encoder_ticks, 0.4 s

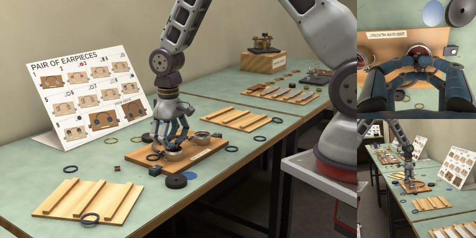R joints 61 34 117 -1 28 -78, 511 -425 871, 0 0 -100, 95 31 -1, 7, tips 18 -12 130, 18 11 131, -18 5 131, -18 -7 131. Torso joints 428. Camera 1047 502 1336, -49 -80 -34, -85 53 -2
2738,2440,3382,2040,2369,1163,7,18,-12,130,18,11,131,-18,5,131,-18,-7,131,428

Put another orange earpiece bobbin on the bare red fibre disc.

2738,2448,3384,2040,2360,1162,0,18,-9,129,18,7,129,-18,1,129,-18,-1,128,428
